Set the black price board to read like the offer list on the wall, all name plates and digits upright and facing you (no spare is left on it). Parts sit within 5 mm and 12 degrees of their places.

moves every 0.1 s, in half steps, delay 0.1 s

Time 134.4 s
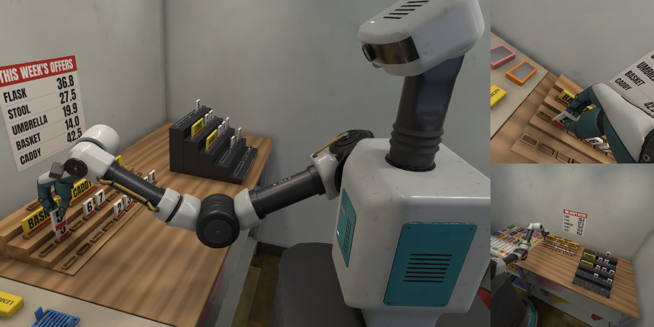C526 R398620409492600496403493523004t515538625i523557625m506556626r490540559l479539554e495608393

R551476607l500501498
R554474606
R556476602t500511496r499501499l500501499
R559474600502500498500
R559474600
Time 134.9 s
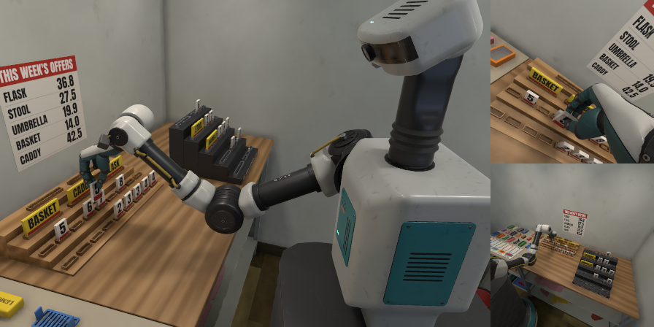C526 R411615436492600496403493523004t515538624i523557625m506556626r490542557l478540551e500614412

R561474601502502500500i499495498r500501499l500501499
R561474599502502500500
R555478588
R547478576502500498500
R533484553
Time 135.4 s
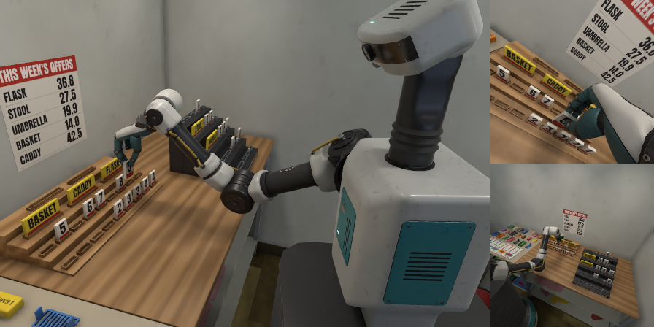C526 R424610460492600497403493523004t515538624i523557625m506556626r490543556l478541551e509614435

R522488533
R512494512
hold
hold
hold
B500494500
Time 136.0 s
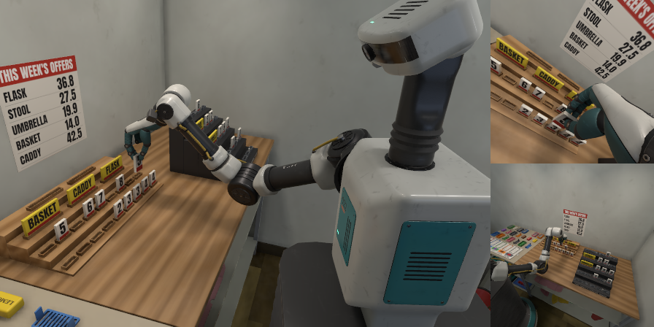C526 R428608466493600498403493523004t515538624i523557625m506556626r490543556l478541551e513613443

B501483499
B502471499
B503461499
B504454499
B504449498
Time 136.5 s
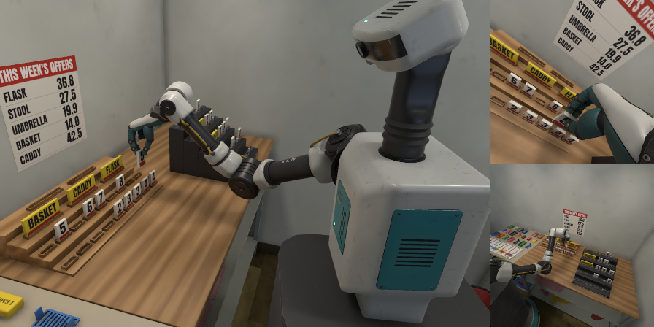C526 R428608476493600498403493523004t515538624i523557625m506556626r490543556l478541551e513613454

B504447498
B503449499
B503453499
B503461499
B502470499
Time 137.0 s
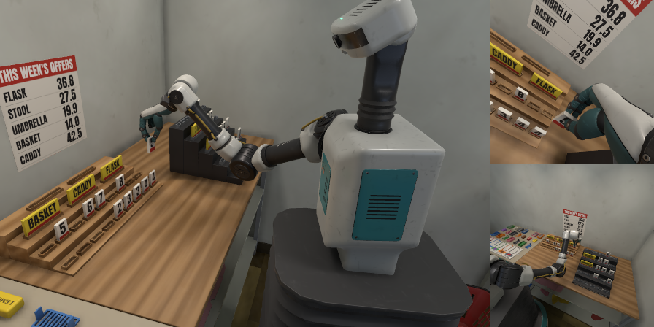C526 R428608505493600498403493524004t515538624i523557625m506556626r490543556l478541551e513613481

B501482499
B500492499
hold
hold
hold
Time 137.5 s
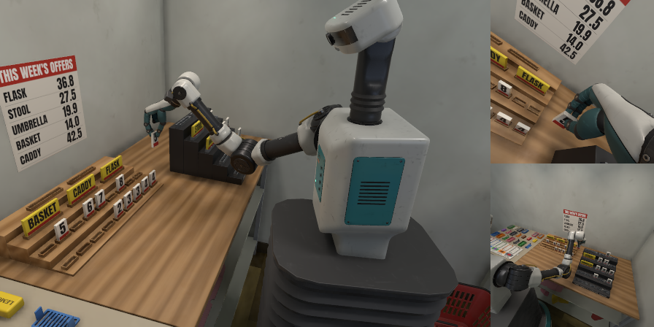C526 R429608513493600498403493524004t515538624i523557625m506556626r490543556l478541551e513613490

hold
Rt499511497
R502496500
hold
hold
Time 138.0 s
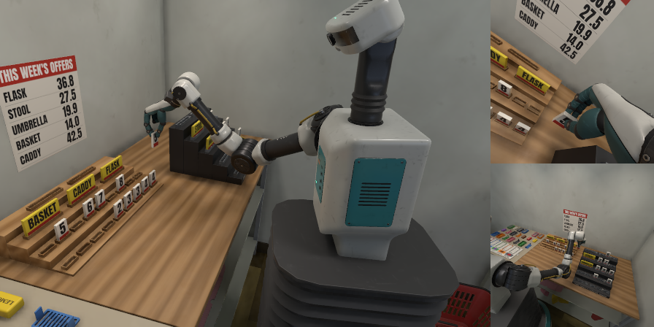C526 R429608514493600498403494524004t514538625i523557625m506556626r490543556l478541551e514613490

hold
hold
R503490507
R505480517501498504500
R508462534503498507500
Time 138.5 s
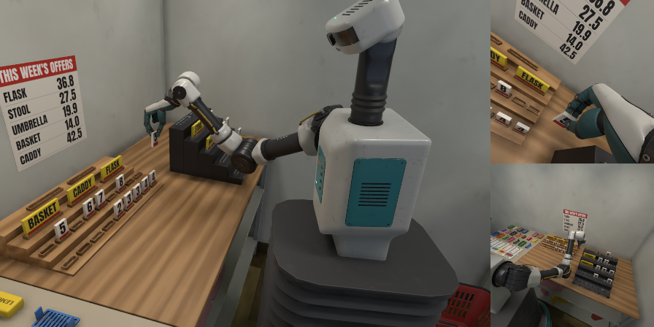C526 R429608515493600498403493524004t514538625i523557625m506556626r490543556l478541551e513612491

R513448551504496509500
R520434569504496511500
R528428580504496511500
R541430585
R553434585500498500500
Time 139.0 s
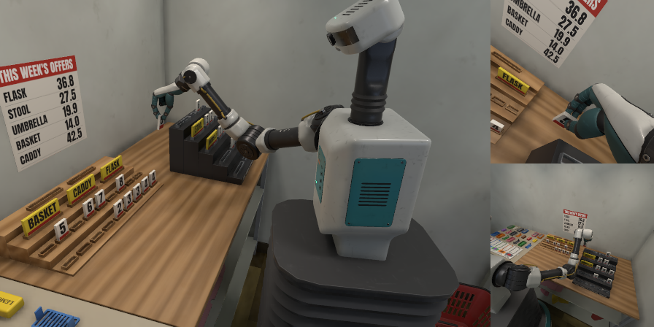C526 R432595530485599501403485521004t514538625i523557625m506556626r490543556l478541551e518604502

R564444581499498496500
R572452581499498494500
R576460581499500492500
R578464584499502492500
R578472584499502492500
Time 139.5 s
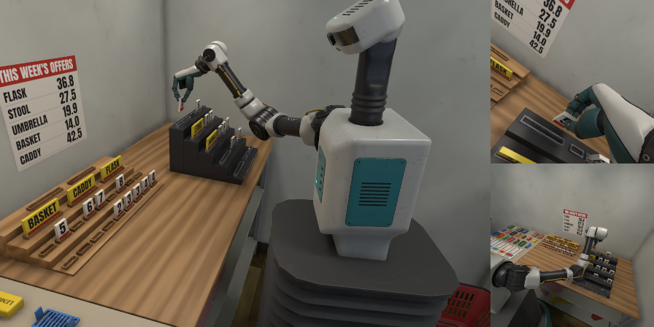C526 R448583551489599500403490520004t514538625i523557625m506556626r490543556l478541551e528591516

R577478588501502494500
R575484591501504496500
R572492593
R568504594500504498500
R564518593
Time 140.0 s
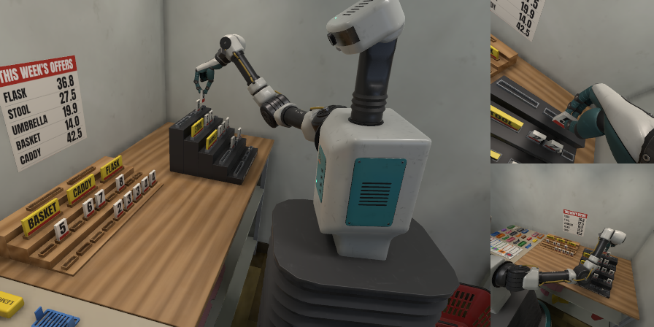C526 R466580574493600499403494522004t514538625i523557625m506556626r490543556l478541551e537580523

R555540586500502500500
R545560576500502502500
R532572555500502502500
R519572530500500502500
R510554510
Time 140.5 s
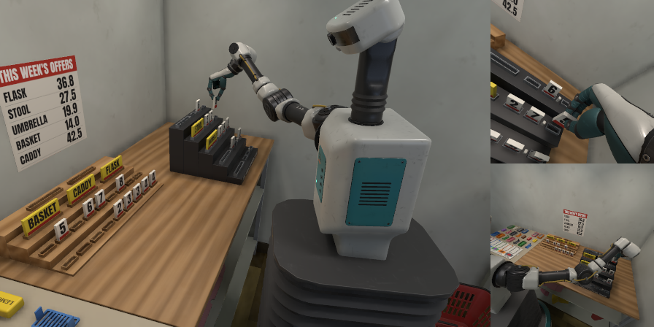C526 R477593593493600498403493524004t514538625i523557625m506556626r490543556l478541551e538575524

R506534499
R503512494
R503502493
R503496493500500500500
hold
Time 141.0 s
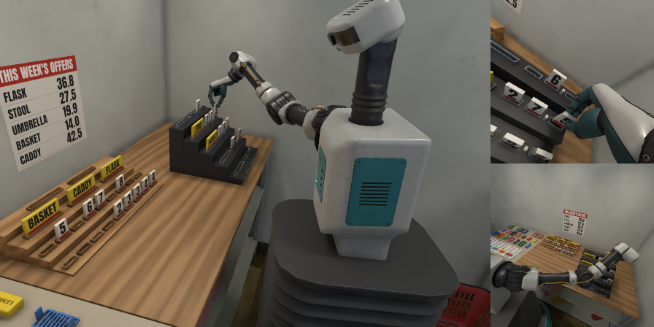C526 R477600594492600498403493524004t514538625i523557625m506556626r490543556l478541551e542578525

R503496494
hold
Rt500512496i500496499
R503500493503498496500
R499506492505496493500
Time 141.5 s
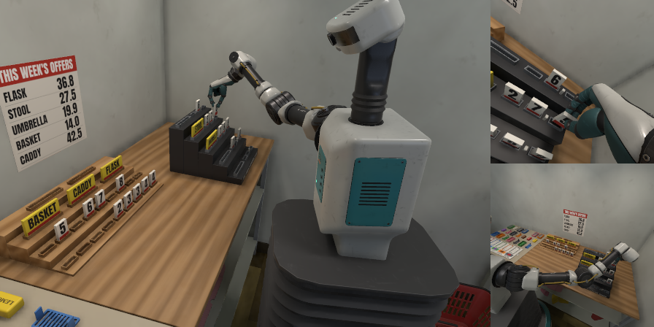C526 R477600594493600498403493524004t514538625i524557625m506556626r490543556l478541551e542578525

R496512491506494491500
R498514491
R501514492
R507510495
R507506495
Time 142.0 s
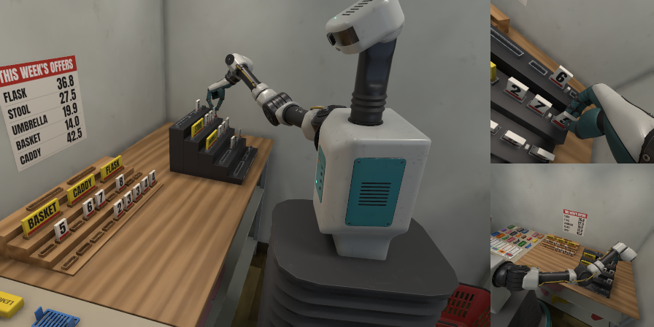C526 R476604593498600501402498520004t514538625i524557625m506556626r490543556l478541551e539579524

hold
R503498494
hold
hold
R505498495t500509497i499497499m500494497
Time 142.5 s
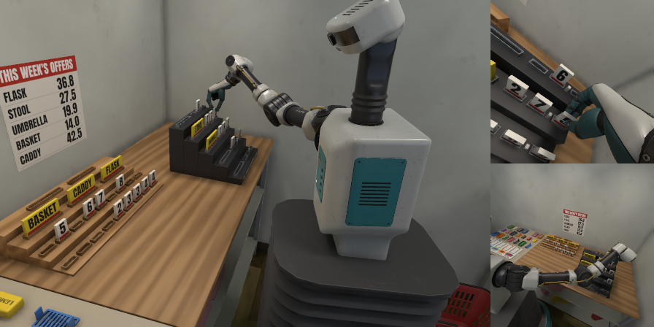C526 R476605594497600501402497520004t514538625i524557625m506556626r490543556l478541551e540579524

R505500495t500503499i500499500m500498499
Rt500499500i500501500m500501500
R503496493t500497500i500503500m500503500
R503486493t500495500i500505500m500505500
R503474493t500492499i500508500m500508499r500500503l500499503
R502452490t501495499i500504500m500505499r500499504
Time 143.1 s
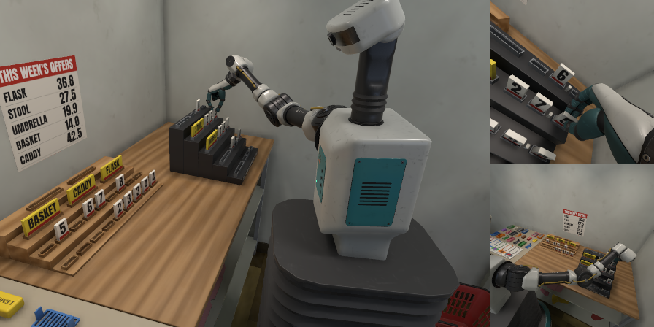C526 R476604593497600501402497520010t514534625i524560625m506559626r490543556l478541551e540579524

R498436479500500498500t501498500m500502500r500498507l501498506
R484424452501500496500r500499504l501499503
R470428423503500494500r500501504
R459444405503500493500r500500502l500500502
R450460397503500493500r500500502
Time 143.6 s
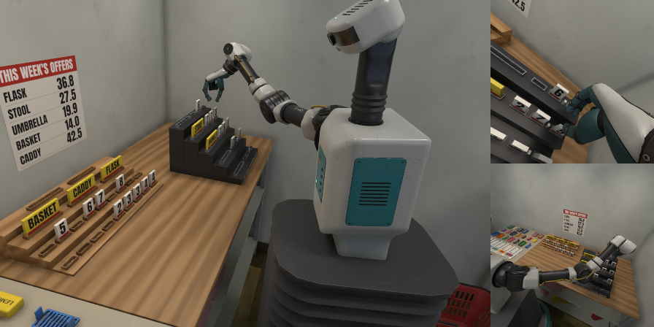C526 R473590586500600502402499521019t515530625i524564625m506564626r490541563l478539556e536578523

R440478395503500493500
R430494397505498495500r500499501l501500502
R425508403505498497500r500499501
R421518410506500499500r500499501
R420526414506502501500
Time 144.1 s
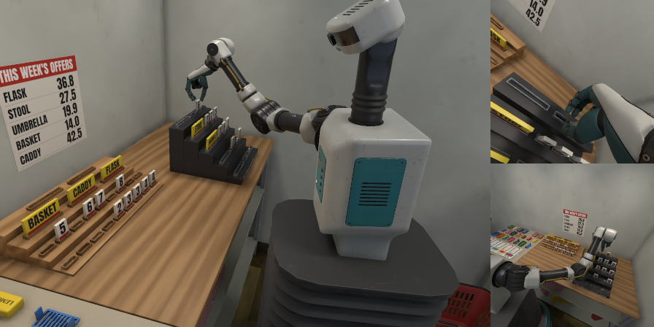C526 R458586562505600506402504520019t515530625i524564625m506564626r490541565l479539559e527586517

R418532418506502501500
R418536418506500501500
R420538418508500501500
R422538416508500501500
R424538415508502501500
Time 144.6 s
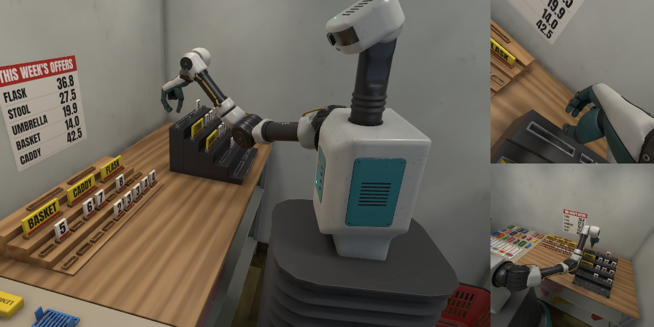C526 R437595543504599511402502521019t515530625i524564625m506564626r490540566l479539559e512596501

R425534411507502503500
R428534407509502504500
R430532406510502502500
R432534406510502502500
R432534404509502504500
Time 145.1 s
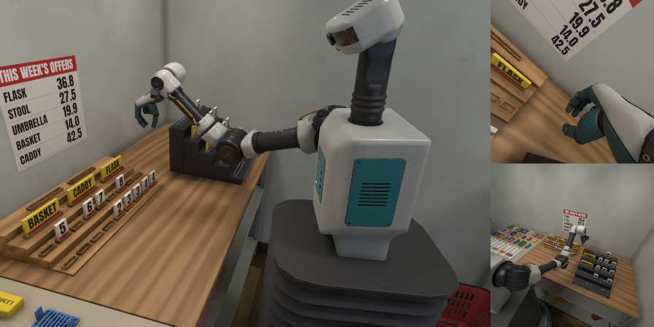C526 R419605522503598518403499523019t515530625i524564625m506564626r490540566l479539559e500602481

R434538404509500504500
R436540407510500502500
R438542409510502502500
R446544421507502503500
R457546435507502503500
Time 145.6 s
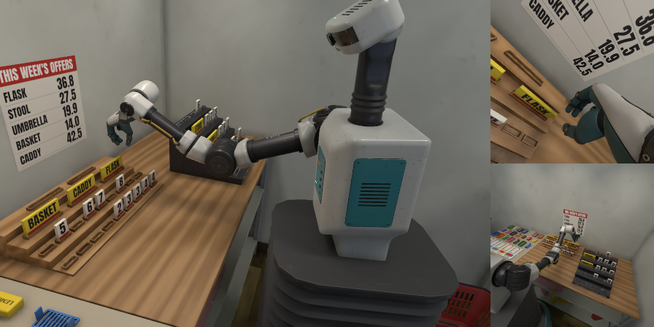C526 R402615500502597525403495524019t515530625i524564625m506564626r490540566l479539559e493602460

R475542461
R491530482
R501514496
R502504498
hold
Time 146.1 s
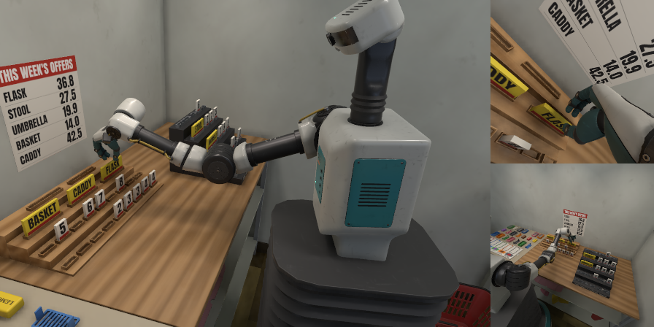C526 R396624491501596528403494525019t515530625i524564625m506564626r490540566l479539559e493603453

hold
hold
R503506496
R505518497t500506500i500496500m500494500
R505526497
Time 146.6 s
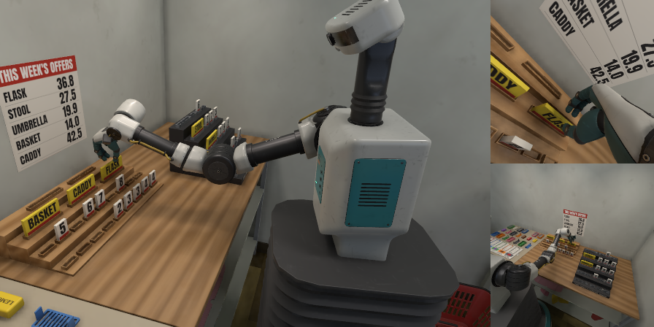C526 R396625491500596528403493524019t515530625i524564625m506564626r490540566l479539559e493603453

R502522498t500506500i500495500m500494500
R502516498t500505500i500495500m500494500
R502508498t500505500i500495500m500494500
Rt500500499i500495500m500499499
Ri500495500
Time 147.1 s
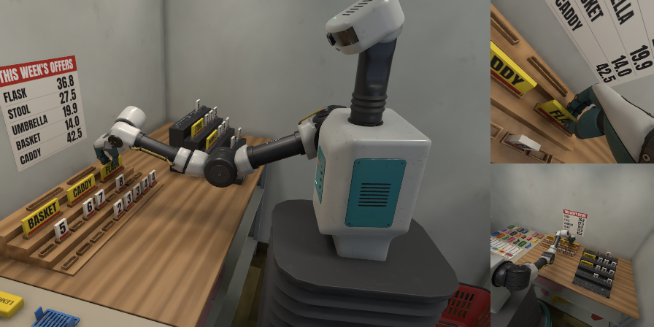C526 R396630491500596528403493524006t515536625i524557625m506556627r490540566l479539559e494605453

Rt501508498i499499499m500496498
R502496498t501514497i499498498m500494498r500500498l500500498
R502484498t502517495i498496497m500492497r500500497
R504470499i499494498r500500497l501500497
R509444506500498500500t501514496m499491496r500500497
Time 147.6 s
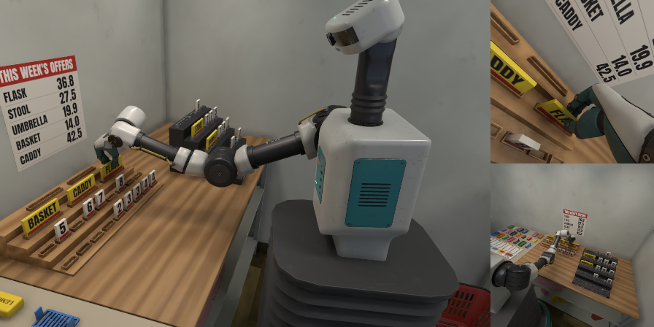C526 R396629491501596528403494524004t515538625i524556625m507556626r490540563l479539558e494605453

R521424516r500500497l501501498
R540412538r500500497l500500498
R559414554
R573420568t501514495m499491496r500501497l500500498
R576428573
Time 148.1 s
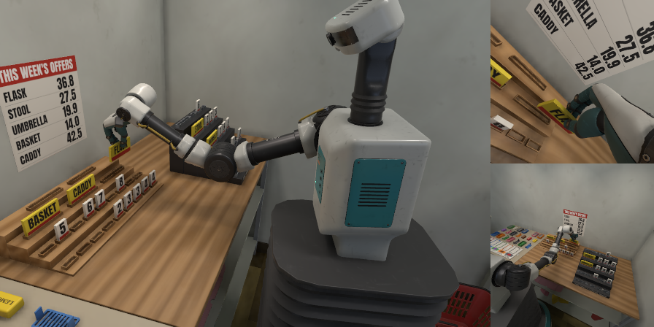C526 R404612499500596528403493524004t515538625i524556625m507556626r490540560l479539554e494604458

R577434575r500501498l500501498
R579434576
R581436576r499501499l500501498
R581440576
R581444576
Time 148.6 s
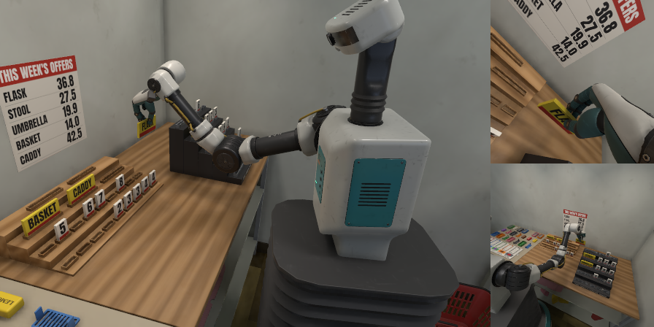C526 R423596518500596528403493523004t515538625i524556625m506555626r490541557l478541552e499605475

R581446576500500500500r500501499l500501500
R583450579
R583460579
R575478569
R561494556
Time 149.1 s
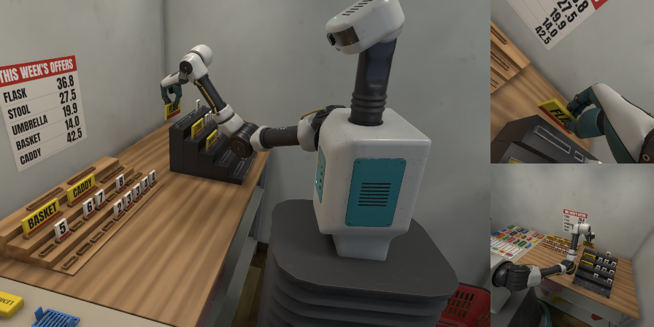C526 R443586538500596528403493523004t515538625i524556625m506555626r490542556l478542551e511601498

R537510531
R518518513
hold
R502504498
hold
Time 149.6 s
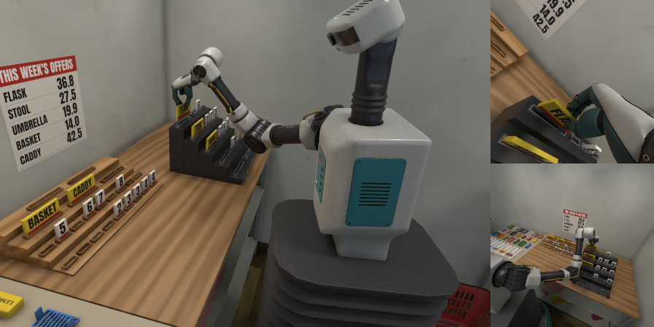C526 R449589544500596528403494523004t515538625i524556625m506555626r490542556l478542551e524601509

hold
hold
R500502498503494493500
R498510498506490487500
R497512493508492487500
R499510492509498494500
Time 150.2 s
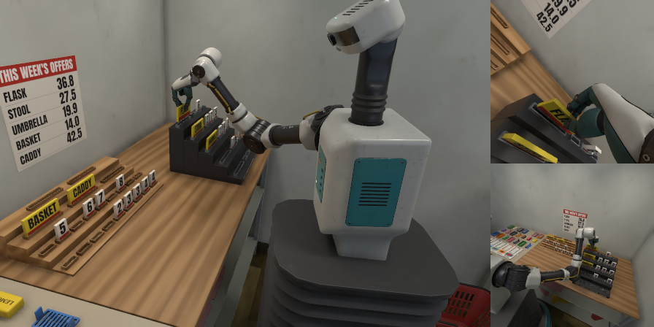C526 R449590544503595530402497520004t515538625i524556625m506555626r490542556l478542551e523601508

R501506494509500498500
R503508494506500499500
R501508494502500500500
R501506494498500502500t500513496m499490495r500501499
R502506500489500502500
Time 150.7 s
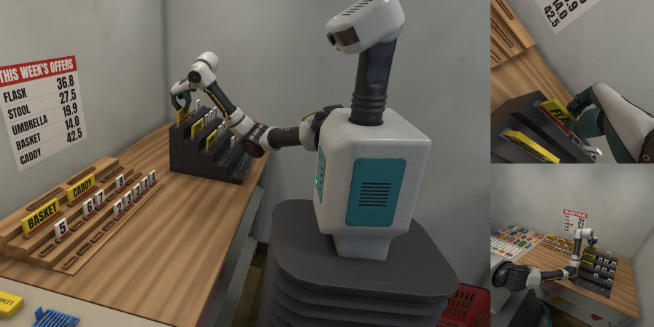C526 R449593543506593535402499519004t515538625i524556625m506555626r490542556l478542551e522604505

R505506505485500503500
R505502505487500504500
hold
hold
hold
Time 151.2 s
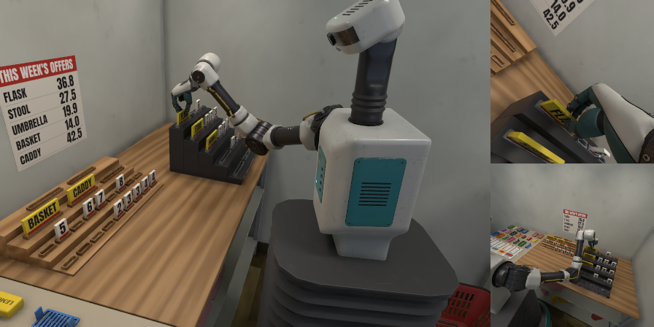C526 R449595544504596527402499519004t515537625i524556625m506555626r490543556l478542551e525603509

hold
R502498498t500511497i499496499m500493497
Rt500504499i500499500m500498499
R502498498t500499500i500501500m500501500
Rt500497500i500503500m499503500
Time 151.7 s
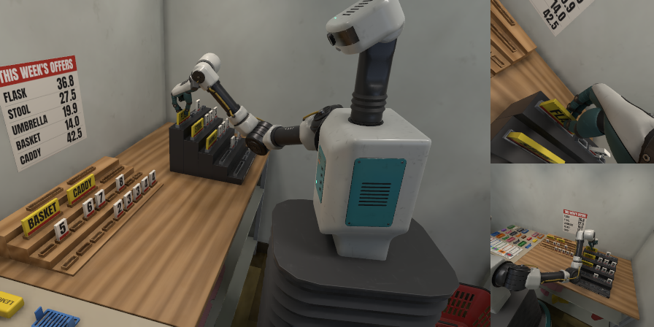C526 R449595544504596527402498519004t515536625i524556626m506555626r490543556l478542551e526603509

R500488498t500495500i500505500m500505500
R501474496t500492499i500509500m500509500r500498504l501498502
R500454490t500495499i500505500m500506500l500499503
R496446477t500498499m500503499r500498507l501498506
R488454447500502500500r500500504
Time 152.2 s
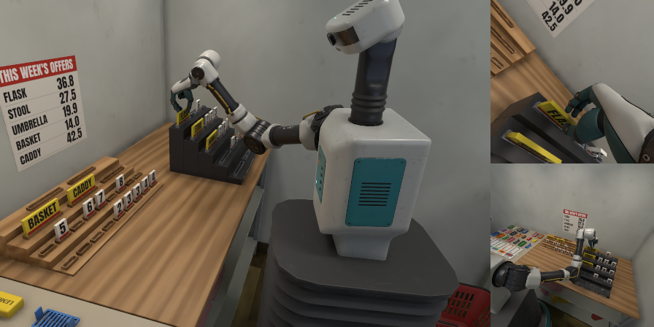C526 R449592544504596527402499519020t515529625i524564626m506564626r490541559l478540553e523601508

R479472417498502502500t500501500r500500504l500500503
R469496394496502501500l500500502
R466516390495502503500r500500502
R463540393
R463556402497502504500r500499501l501500501
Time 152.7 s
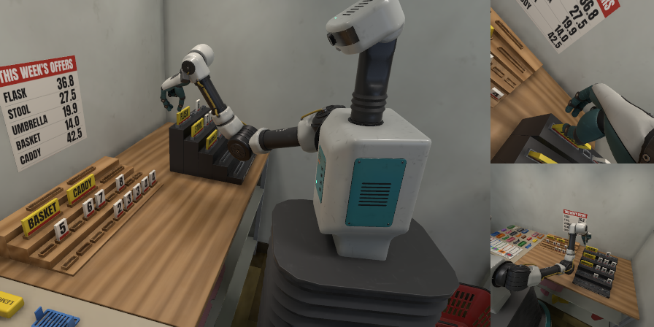C526 R443587525503597525402498520020t515530625i524564626m506564625r490541564l478539558e509604493

R463568406495502503500r500499501
R464570408495502503500
R466570408495502503500
R467570406
R467570406497502504500
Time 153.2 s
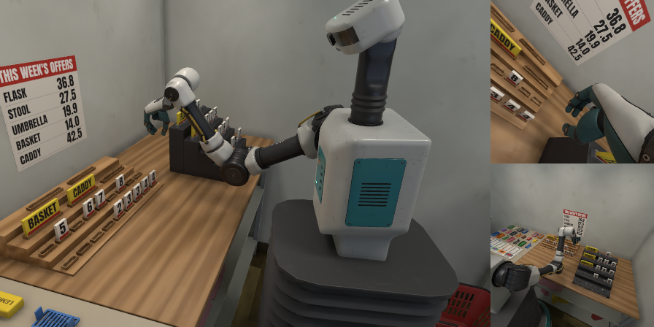C526 R433604502501598522403496522019t515530625i524564626m506564625r490540566l479539559e505617471

R467570406497502504500
R468574409497502504500
R469576415497500504500
R476576430497500504500
R484570446
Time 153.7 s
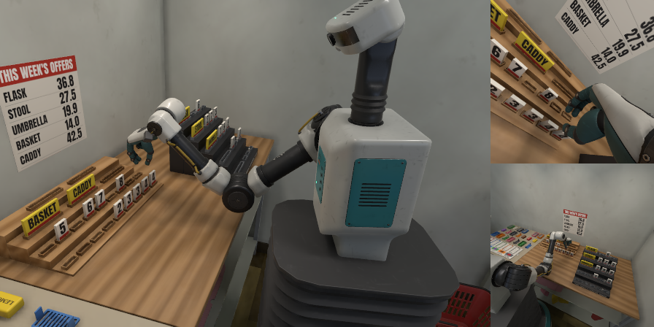C526 R425622480499598520403494524019t515530625i524564626m506564625r490540566l479539559e508625449

R492556468
R497538485
R501516496
R502504498
hold
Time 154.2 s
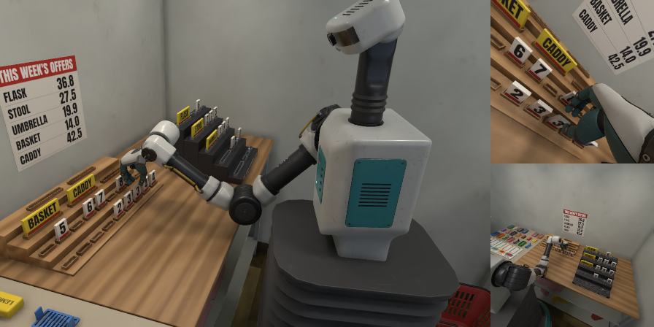C526 R422635472498598519403493524019t515530625i524564626m506564625r490540566l479539559e513629442

hold
R502506498
R502516498t500505500i500494500m500496500
R502522498
R500520498t500505500i500494500m500496501
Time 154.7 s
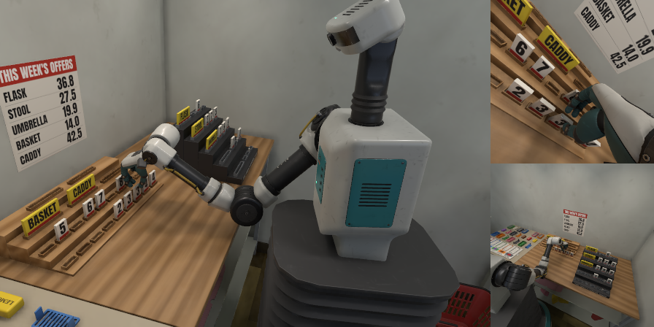C526 R423638472498598519403493524015t515532625i524561626m506562625r490540566l479539559e514630442

R502514498t500505500i500493500m500496500
R502508498t500505500i500494500m500495500
Rt500501500m500494500
Ri499499499m500495500
Rt501507498i499495498m500499499
